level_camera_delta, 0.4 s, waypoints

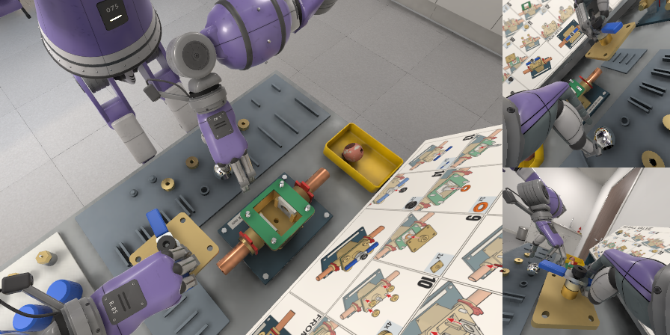R -109 462 86, 30 89 36, 81 -43 39, 0, tips 16 45 121, 24 51 124, 5 41 118, -11 43 56. L -58 525 285, 5 100 2, -45 0 89, 61, tips 15 1 124, 18 -47 124, 4 -102 124, -12 -90 119. Base. Camera 605, -2 88 48, 100 2 0

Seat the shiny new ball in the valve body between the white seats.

R500497500501500501500t501526487i494479489m499494495r500500501 L499528500500500500502t500500500i500499501m500496501r500490503 B500500500
